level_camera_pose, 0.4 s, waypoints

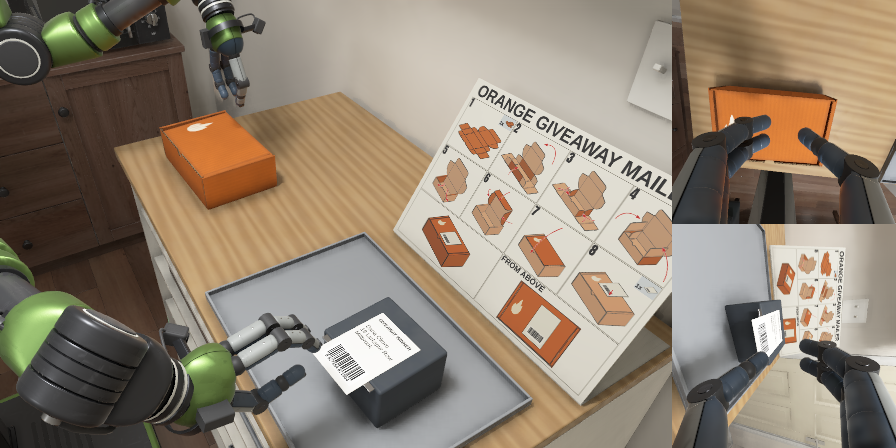R -40 489 383, 78 29 55, 24 -96 16, 33, tips 0 -26 146, 12 25 146, -12 24 147. L -195 451 983, 4 100 3, 55 0 -84, 29, tips 0 24 145, 12 -22 147, -12 -22 147. Base. Camera 624, 0 62 79, 100 -1 0
R490622346578529555524404516033t500500500i500500500m500500500 L451613496504600503555500416029t500500500i500500500m500500500 B500500500

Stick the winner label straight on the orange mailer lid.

R494634349581518556515402510034t500499500i500501500 L451613496504600503555500416030
